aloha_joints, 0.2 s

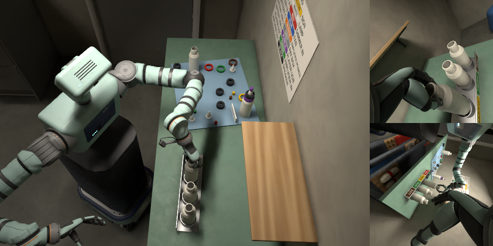R joints -30 78 53 122 146 -59 -94, 406 -378 247, 84 9 -53, -10 99 0, 81, tips 13 -10 103, 18 89 104, 3 90 105. L joints 90 48 -58 108 94 -105 98, 535 55 202, 0 1 -100, -98 20 0, 26, tips 13 -19 104, 20 -57 105, 5 -58 105. Torso joints 204. Base. Camera 792 -420 1306, -29 47 -83, 85 53 0
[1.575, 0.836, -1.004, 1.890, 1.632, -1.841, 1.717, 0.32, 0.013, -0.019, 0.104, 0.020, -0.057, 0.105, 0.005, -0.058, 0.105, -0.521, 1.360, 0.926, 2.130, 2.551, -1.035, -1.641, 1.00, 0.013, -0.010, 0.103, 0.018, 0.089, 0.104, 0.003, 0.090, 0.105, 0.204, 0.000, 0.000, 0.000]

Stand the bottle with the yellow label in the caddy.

[1.564, 0.835, -1.009, 1.897, 1.618, -1.835, 1.720, 0.14, 0.015, -0.045, 0.095, 0.018, -0.044, 0.101, 0.005, -0.044, 0.100, -0.521, 1.359, 0.926, 2.130, 2.551, -1.035, -1.641, 1.00, 0.013, -0.010, 0.103, 0.018, 0.089, 0.104, 0.003, 0.090, 0.105, 0.204, 0.000, 0.000, 0.000]
